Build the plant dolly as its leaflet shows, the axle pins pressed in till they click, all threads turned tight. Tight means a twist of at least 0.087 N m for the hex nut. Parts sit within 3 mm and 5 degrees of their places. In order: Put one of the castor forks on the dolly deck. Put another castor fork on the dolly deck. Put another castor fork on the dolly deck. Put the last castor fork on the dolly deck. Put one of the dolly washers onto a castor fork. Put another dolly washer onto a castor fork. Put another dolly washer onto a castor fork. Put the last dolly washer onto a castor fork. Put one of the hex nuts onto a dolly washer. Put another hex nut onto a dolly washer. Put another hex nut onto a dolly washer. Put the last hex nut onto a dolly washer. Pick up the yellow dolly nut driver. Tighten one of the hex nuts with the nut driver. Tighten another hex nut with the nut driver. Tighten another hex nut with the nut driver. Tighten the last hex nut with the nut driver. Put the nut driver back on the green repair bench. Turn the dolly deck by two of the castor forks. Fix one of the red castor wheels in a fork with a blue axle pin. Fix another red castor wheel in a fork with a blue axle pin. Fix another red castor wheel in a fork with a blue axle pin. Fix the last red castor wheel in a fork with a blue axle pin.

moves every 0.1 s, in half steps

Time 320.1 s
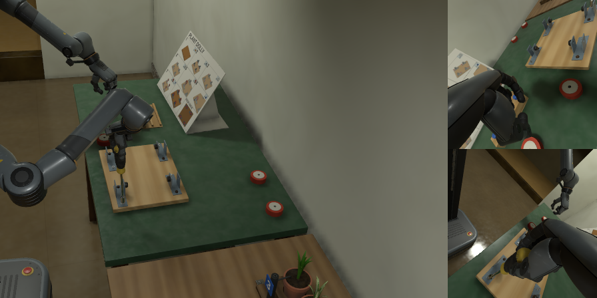C536 R441750578501600498446502584024t520527626i525567626m506567622r486543556e398721499 L406773701500600500405500530008t517471607i525436609m506456575r487460567e304683712

R497514500500550500500
R496512501500594500500
R497512500500614500500
R499512501500616500500
R500512506501614501500e461522469
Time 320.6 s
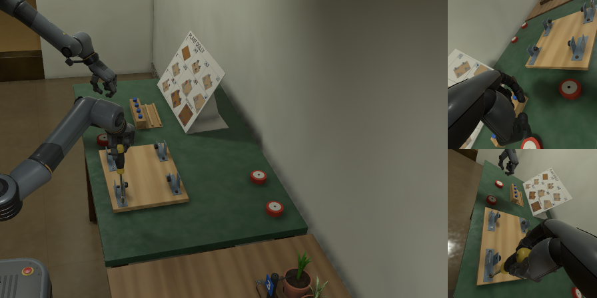C536 R441750579500600498532502595024t521526626i525566626m506567621r486543556e388721485 L405773700500600500405500530008t517471607i525436609m506456575r487460567e304683712

R500512508501614501500e476544496
R501512507500618500500e496544518
R503512506500620500500
R506510506500620500500e538526558
R507506504500618500500e549518575
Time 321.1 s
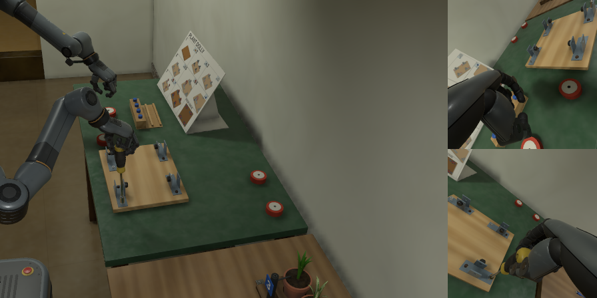C536 R441750580498600500596502527024t521526626i525566626m506567621r486543556e389730492 L405773700500600500405500530008t517471607i525436609m506456575r487460567e304683712

R506500503499582499500
R501492501
R497492497499468501500
R494494494499412501500t503542482e462490439
R493496493500386500500
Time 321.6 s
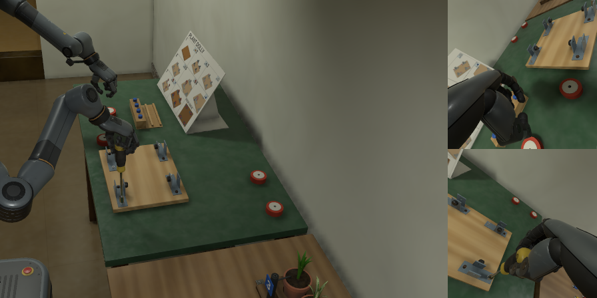C536 R441749580498600498595503532024t520527626i525566626m506567621r486543556e390730494 L406773701500600500405500530008t517471607i525436609m506456575r487460567e304683712

R494498494500380500500
R497498494501380501500
R501496496501380501500
R501496496503380500500
R503496494503378500500e537496537
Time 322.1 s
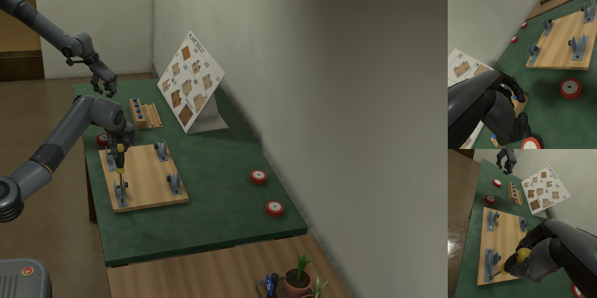C536 R441749578500600497513503599024t519527626i525566626m506567622r486543556e387724486 L406773701500600500405500530008t517471607i525436609m506456575r487460567e304683712

R503498494501378501500
R503498497501382501500
R501504499501418501500
R499512501501468501500
R497512500500534500500
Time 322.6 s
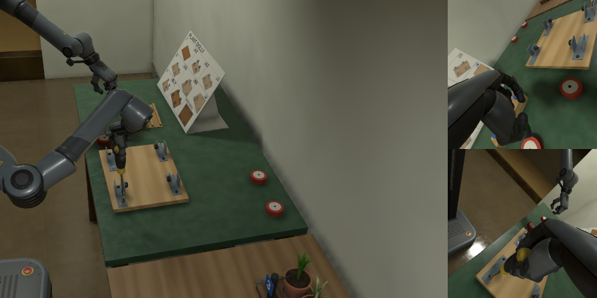C536 R441750578501600498447502585024t519527626i525566626m506567621r486543556e397723499 L406773701500600500405500530008t517471607i525436609m506456575r487460567e304683712

R496512501499588501500
R497512500499614501500
R500512503500620500500
R500512506501618499500t506542482e456510459
R499512507500616500500
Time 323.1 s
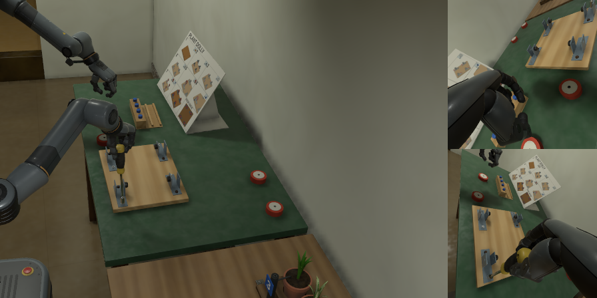C536 R441750579499600498549502587024t520527626i525566626m506567621r486543556e386724485 L406773701500600500405500530008t517471607i525436609m506456575r487460567e304683712

R500512506500618500500
R503512506500620500500
R506510506501620499500
R507508504501620499500e548524577
R504500504500586500500e541510564
